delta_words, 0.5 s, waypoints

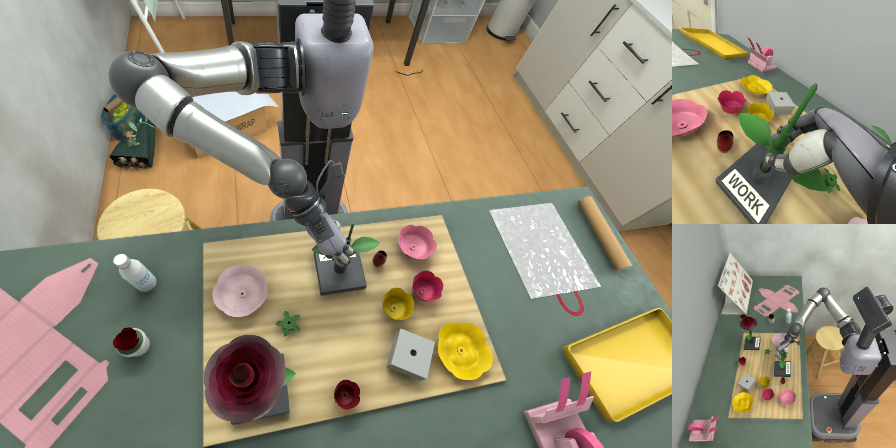R 86 633 307, 43 89 16, 40 -3 -92, 16, tips 12 23 105, 20 50 106, 5 52 105, -8 35 50. Base. Camera 1713, 9 86 49, 99 -10 0

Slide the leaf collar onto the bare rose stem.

R right 0 open 5t500497500i500504500m500503500r500500501
